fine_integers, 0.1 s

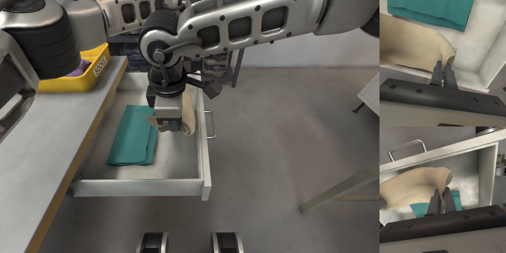R 393 39 756, 10 0 -99, -99 0 -10, 9. L 566 40 758, -10 0 -100, 100 1 -10, 6. Base. Head 0 49. Camera 118 0 1061, 66 0 -75, 0 -100 0
39280,3862,75621,-21708,21686,-1157,937,56586,4015,75825,-21605,-21839,1038,630,0,0,0,-4,8503

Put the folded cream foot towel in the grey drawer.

39279,3662,74922,-21665,21727,-1157,586,56586,3915,75025,-21619,-21828,1043,659,-1,0,-2,-4,8484
